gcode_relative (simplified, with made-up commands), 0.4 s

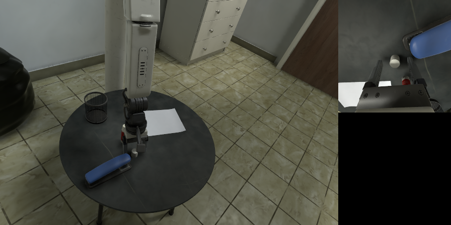R 437 141 27, 19 8 -98, 34 -94 -1, 56. Camera 872 125 620, -73 16 -66, 3 98 21

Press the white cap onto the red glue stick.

G91 G1 X0.2 Y-0.1 Z-6.2
